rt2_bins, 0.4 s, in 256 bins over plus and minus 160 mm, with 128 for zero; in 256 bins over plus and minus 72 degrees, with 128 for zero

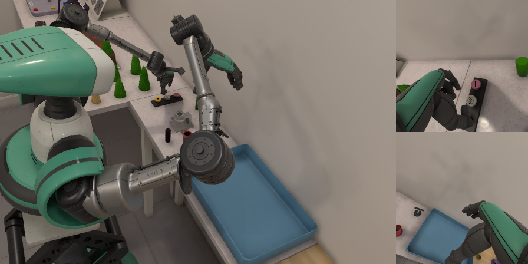R 458 -9 426, 0 0 -100, 100 0 0, 96, tips 15 -12 123, 21 106 124, 4 106 125, -13 107 122, -28 104 102. L 503 484 61, -2 -1 -100, -66 -75 2, 22, tips 17 -21 106, 17 -72 107, 6 -43 74, -10 -40 66, -22 -39 60. Base. Camera 8 -799 1057, 34 66 -67, 91 -40 7

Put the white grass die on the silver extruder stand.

0 128 128 128 128 128 128 0 128 128 128 128 128 128 128 128 128 128 128 128 128 128 128 129 129 125 128 128 128 196 128 128 128 128 128 128 128 128 128 128 128 128 128 128 128 128 128 128
